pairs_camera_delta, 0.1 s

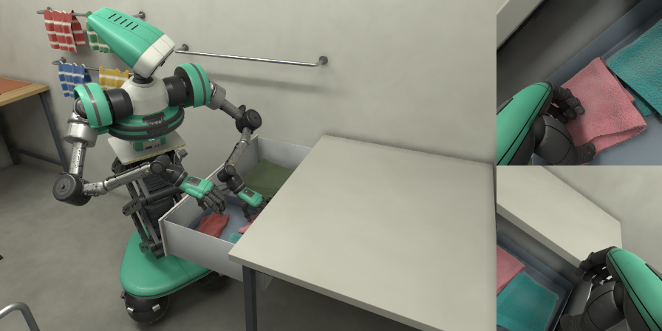R -116 136 1252, 33 80 50, 89 -9 -45, 60, tips 15 10 125, 21 84 126, 4 84 125, -12 85 121, -28 86 109. L 29 220 1509, 17 89 43, -86 -8 51, 44, tips 14 -17 124, 21 -76 125, 4 -77 125, -13 -77 122, -27 -79 109. Base. Camera 976, -4 -87 -50

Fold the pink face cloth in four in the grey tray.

R: position x=+0 y=+0 z=+0 grip=+1 thumb thumb_x=+0 thumb_y=-1 thumb_z=+0 index index_x=+0 index_y=+0 index_z=+0 middle middle_x=+0 middle_y=+0 middle_z=+0 ring ring_x=+0 ring_y=+0 ring_z=+0 little little_x=+0 little_y=+0 little_z=+0 | L: position x=+0 y=+3 z=+2 grip=+1 thumb thumb_x=+0 thumb_y=+0 thumb_z=+0 index index_x=+0 index_y=+0 index_z=+0 middle middle_x=+0 middle_y=+0 middle_z=+0 ring ring_x=+0 ring_y=+0 ring_z=+0 little little_x=+0 little_y=+0 little_z=+0 | base forward=+0 left=+0 turn_left=+0.0
